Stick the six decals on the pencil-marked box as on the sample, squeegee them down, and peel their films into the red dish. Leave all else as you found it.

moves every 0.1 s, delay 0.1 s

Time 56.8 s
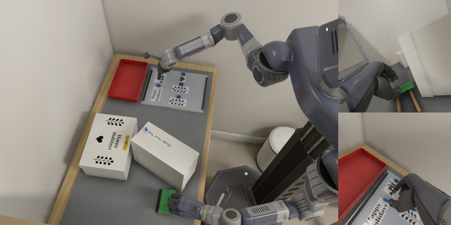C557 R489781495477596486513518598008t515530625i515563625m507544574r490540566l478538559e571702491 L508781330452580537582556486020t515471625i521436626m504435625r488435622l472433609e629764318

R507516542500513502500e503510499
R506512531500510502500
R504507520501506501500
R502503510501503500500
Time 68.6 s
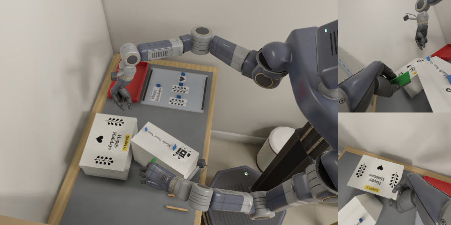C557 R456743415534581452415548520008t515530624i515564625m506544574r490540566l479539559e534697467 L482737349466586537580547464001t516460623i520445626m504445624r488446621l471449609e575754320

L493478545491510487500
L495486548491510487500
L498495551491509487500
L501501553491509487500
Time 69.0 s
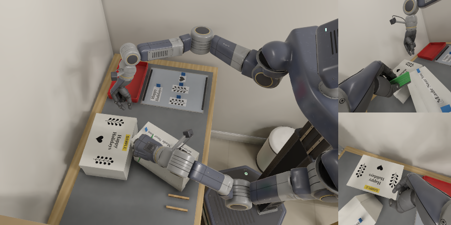C557 R456743416534581452415548520008t515530624i515564625m506544574r490540566l479539559e534697467 L479730369490595528581524447001t516461624i520445626m504445625r488446621l471449609e558739327

L502505552491509488500
L502506547492508490500
L502505536494506493500t499485494r500502499
L502503523496504495500
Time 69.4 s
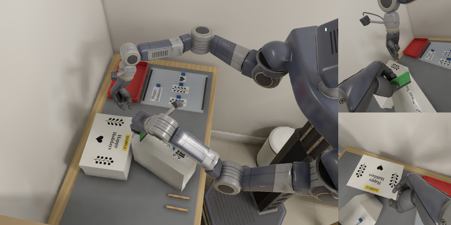C557 R456743416534581452415548520008t515530624i515564625m506544574r490540566l479539559e534697467 L481733391510598515576502435001t516461624i520445626m504445625r488446621l471449609e551725337

L502501510
L502499502
hold
hold
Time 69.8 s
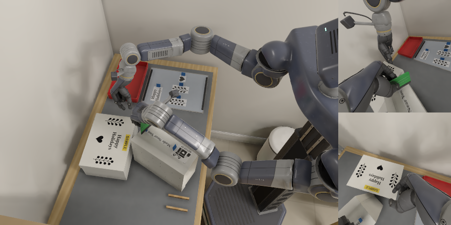C557 R456743416534581452415548520008t515530624i515564625m506544574r490540566l479539559e534697467 L481733395514598512574497433001t515461624i520445626m504445625r487446621l471449609e550723339

L501504499503500500500
L501508498506499499500
L501512496508498498500
L501514496509498498500
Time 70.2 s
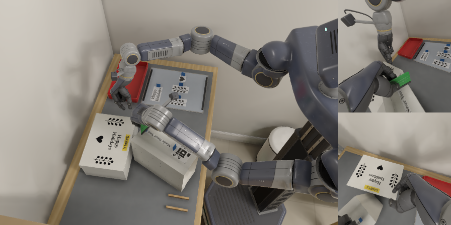C557 R456743416534581452415548520008t515530624i515564625m506544574r490540566l479539559e534697467 L481735395514598516575500434001t515461624i520445626m504445625r487446621l471449609e551725338

L501512497507499499500
L501508498504499499500
L501506499
L501506499
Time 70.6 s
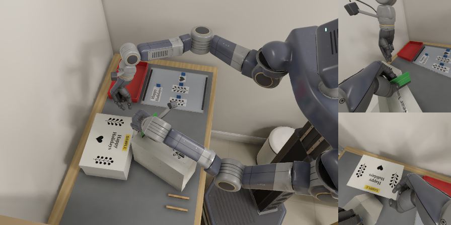C557 R456743416534581452415548520008t515530624i515564625m506544574r490540566l479539559e534697467 L481741394517595526576505436001t515461624i520445626m504445625r487446621l471449609e554731336

hold
hold
Lt499486495i500514495l500500501
hold
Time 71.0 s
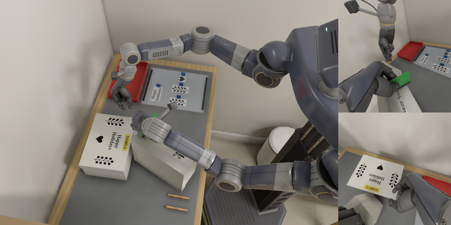C557 R456743416534581452415548520008t515530624i515564625m506544574r490540566l479539559e534697467 L481741394516595527576505436000t515460623i520445626m504445625r487447621l471449608e554731336

hold
L502503499
L503503498
L506503496
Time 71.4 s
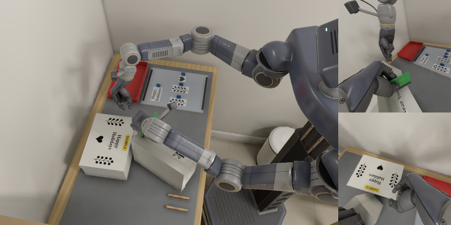C557 R456743416534581452415548520008t515530624i515564625m506544574r490540566l479539559e534697467 L480741394516595527576505436000t515461624i520446626m504445625r487447621l471448610e554731336

L510503493
L513503490
L515503490
L514503490t499484494i500511495m501501500
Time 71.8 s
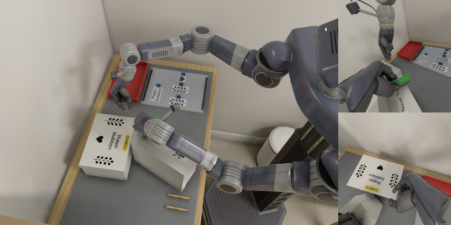C557 R456743416534581452415548520008t515530624i515564625m506544574r490540566l479539559e534697467 L483741392516595527576505436001t515462624i520447626m504445625r487447621l471448610e555734335

L514503491
L514503491
L514503491
L514502490
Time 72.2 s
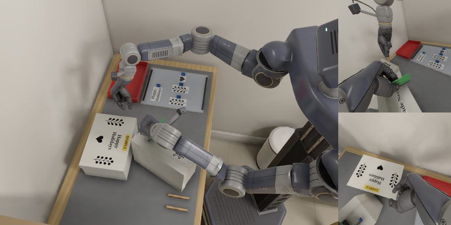C557 R456743416534581452415548520008t515530624i515564625m506544574r490540566l479539559e534697467 L489741389516595527576505436001t514462624i521447625m505445625r487446621l471448610e558738333

L514502490
L514502490
L514502490
L513502491
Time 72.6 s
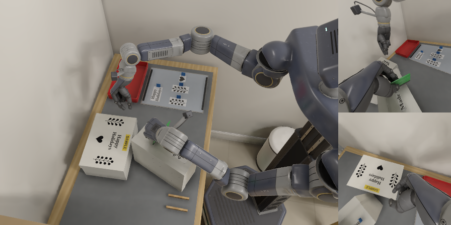C557 R456743416534581452415548520008t515530624i515564625m506544574r490540566l479539559e534697467 L494741385516595527576505436001t514462624i521447625m505445625r487446621l471448610e561742331

L514502491t501484494i499510496l501501499
L514502491
L514502490
L513502490
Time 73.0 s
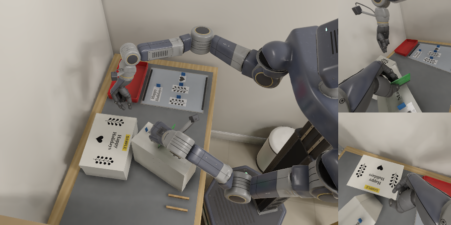C557 R456743416534581452415548520008t515530624i515564625m506544574r490540566l479539559e534697467 L499741381516595527576505436001t514462624i521447625m505445625r487446621l472449609e565746329

L513502491
L513502491
L512502492
L509502494
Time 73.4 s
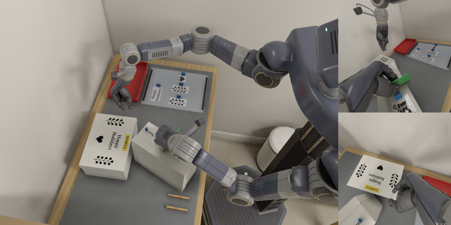C557 R456743416534581452415548520008t515530624i515564625m506544574r490540566l479539559e534697467 L504741377516595527576505436001t514462624i521447625m505445625r487446621l472449609e567748328

L506501496
L504495498
L503487499
L504479499
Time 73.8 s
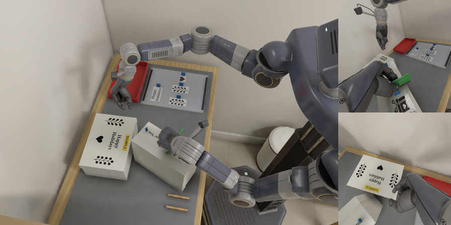C557 R456743416534581452415548520008t515530624i515564625m506544574r490540566l479539559e534697467 L506740376517595526576504436001t514462624i521447625m505445625r487446621l472449609e566748328

L506476497t502484494l499500500
L510485494
L512496492
L509501494
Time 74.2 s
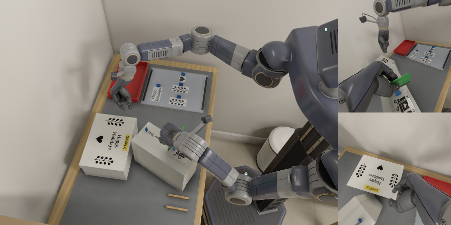C557 R456743416534581452415548520008t515530624i515564625m506544574r490540566l479539559e534697467 L509733375516595526576505436001t515462624i521446625m505445625r487446621l471448609e565746328

L504500497
hold
hold
L501504499499500498500
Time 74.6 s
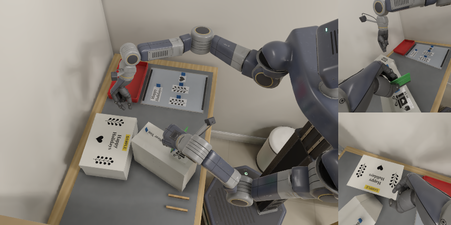C557 R456743416534581452415548520008t515530624i515564625m506544574r490540566l479539559e534697467 L510733374517595526576504436001t515462624i521446625m505445625r487446621l471448609e565746328

L501510499498499497500
L500514499497498496500t502484494l501501500
L500515499497498495500
L500512499498499496500
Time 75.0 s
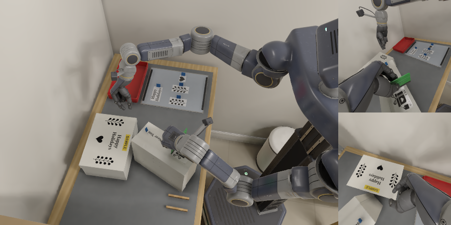C557 R456743416534581452415548520008t515530624i515564625m506544574r490540566l479539559e534697467 L510737374520595524577499437001t515462624i521446625m505445625r487446621l471448609e566747328

L500508499
L501506499
L502505499
L502503499500499500500
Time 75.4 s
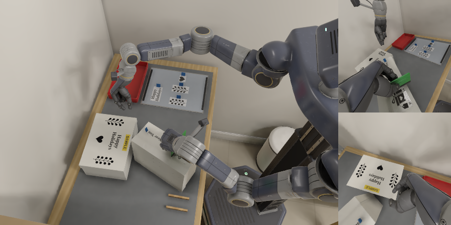C557 R456743416534581452415548520008t515530624i515564625m506544574r490540566l479539559e534697467 L509741374523595522578496437001t515462624i521446625m505445625r487447621l472449609e566748327

L502503498
L506503496
L510503493
L512503491
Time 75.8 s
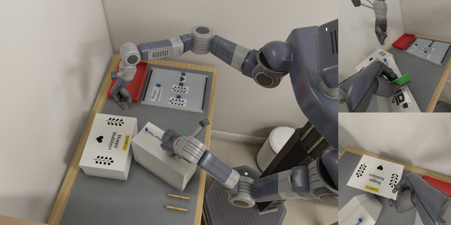C557 R456743416534581452415548520008t515530624i515564625m506544574r490540566l479539559e534697467 L511741373523595523578496438001t515462624i521446625m505445625r487447621l472449609e568749327

L513503491
L513503491
L513503491
L513503491
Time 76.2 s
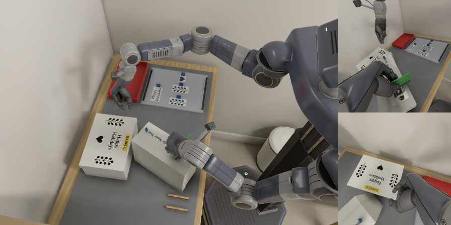C557 R456743416534581452415548520008t515530624i515564625m506544574r490540566l479539559e534697467 L514741370523595523578496438001t515462624i521446625m505445625r487447621l472449609e570750326

L513503491
L513503491
L513503491
L513503491
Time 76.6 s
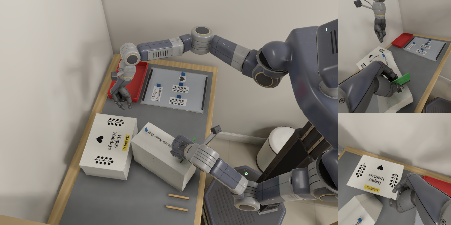C557 R456743416534581452415548520008t515530624i515564625m506544574r490540566l479539559e534697467 L519741367523595523578496438001t515462624i521446625m505445625r487447621l472449609e572752324

L512503492
L509503494
L506502496
L504498497
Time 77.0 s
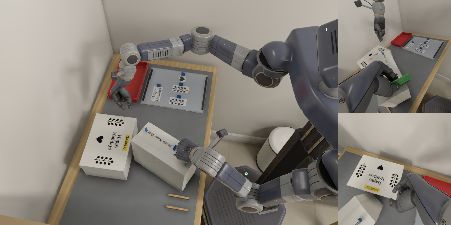C557 R456743416534581452415548520008t515530624i515564625m506544574r490540566l479539559e534697467 L523741364523595523578496438001t515462624i521446625m505445625r487447621l472449609e574754323

L503492499
L501484500
L501479501e483488498
L501481501t503484494r501502499l499500500e484489492
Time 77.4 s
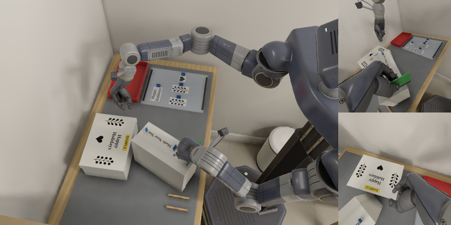C557 R456743416534581452415548520008t515530624i515564625m506544574r490540566l479539559e534697467 L524738364523595522578495438001t515462624i521446626m505445625r487447621l472449609e572752324

L501487500e488491489
L501493499e493495493
hold
hold
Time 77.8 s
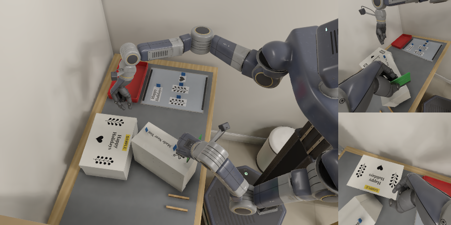C557 R456743416534581452415548520008t515530624i515564625m506544574r490540566l479539559e534697467 L523732364523595522578495438001t516462624i521446626m505445625r488447621l471449609e567749321

hold
R505499496501502501500 L497500493501499503500t502484494l501501500e501501491
R509499491502505503500 L492500486503497505500e504504483
R515498486504509505500 L487499477505494509500
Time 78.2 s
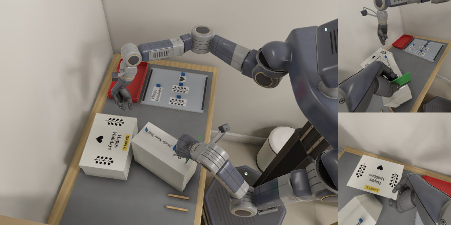C557 R457743414531582452415546524008t515530624i515564625m506544574r490540566l479539559e535697468 L521732362519595525580499440001t516462624i521446626m505445625r488447620l472449609e567750317

R520498481505512506500 L482499470506492512500
R524498479504514507500e507490509 L479500466507491513500
R524498478504515508500 L477501466507491514500e519512491
R524499478505515508500 L477504467507491514500
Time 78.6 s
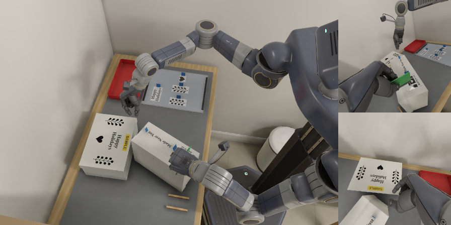C557 R466743406512588453417535544008t515530624i515564625m506544574r490540566l479539559e539692473 L511732348497594535585521451001t516462624i521446626m505445625r488447620l472449609e574755312

R523499477505515507500 L478509468507491515500
R523500478505514506500 L480521469507491515500
R520499480505513506500 L483530473507491514500
R515499485503510505500 L488541480505492512500
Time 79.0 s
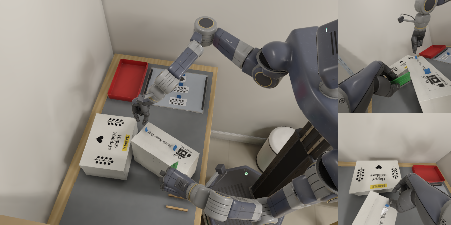C557 R474743397493592460426522563008t515530624i515564625m506544574r490540566l479539559e536688469 L500740336473586543583544466001t516462624i521446626m505445625r488447620l472449609e590762312

R511499490502506503500 L493548487504493511500
R506499496501503501500 L498551494503494509500
R502499499 L500551498502495507500
L501549500502496506500
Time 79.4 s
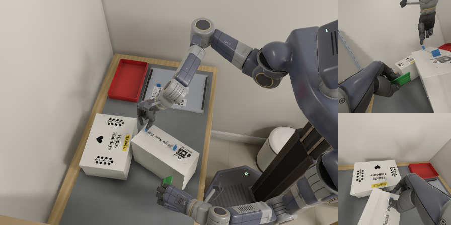C557 R477743394488592463429518568008t515530624i515564625m506544574r490540566l479539559e534688466 L497762332458579544579556476001t516462624i521446626m505445625r488447620l472449609e608766316

L502546500502497505500
L502535499501498503500
L501522499500498502500t501484494m499501500r500501499l501500499
L501510500500499502500
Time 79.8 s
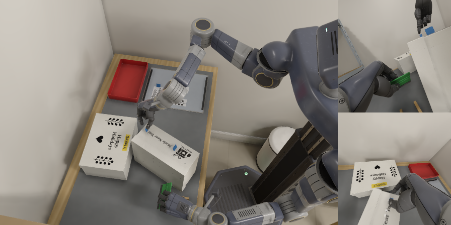C557 R477743394488592463429519568008t515530624i515564625m506544574r490540566l479539559e534688466 L497778332452576544577560480001t516462624i521446626m504445625r488447620l472449609e616766318

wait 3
Lr499500500
hold
hold
L501499500
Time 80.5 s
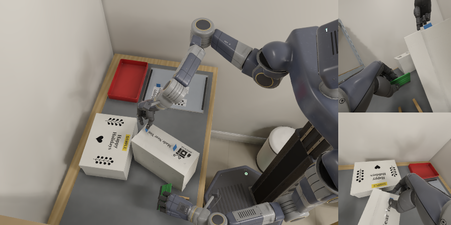C557 R477743394488592462429519568008t515530624i515564625m506544574r490540566l479539559e534688466 L497779332451575544577561480001t515461624i521446626m504445625r487446620l473449609e616766318

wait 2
R503505500t500502500i500498500 L501499500m501501499r501501500
R505511499t500504499i500496499m500500497r500500498l500500498
R505513499t500502500i500498500m500499500r499500500l500500501
R504511498t500503499i500496499m500500498r500500498l500500499
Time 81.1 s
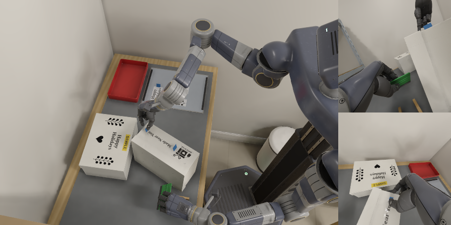C557 R477745394488592462429519568006t515532624i515562625m506544574r490540566l479539559e534689467 L497778332451575544577561480001t516461624i521446626m504445625r488446620l473449609e616766318

R502506499t501500500i500499500m500500501r500500501l500500501 Ll499500500
R502502499t500502499i500497499m500500499r500500499l500500499
Rt500499500i500500501m500500501r500500501l500500501
Rt500501500i500498500m500500499r500500499l500500499
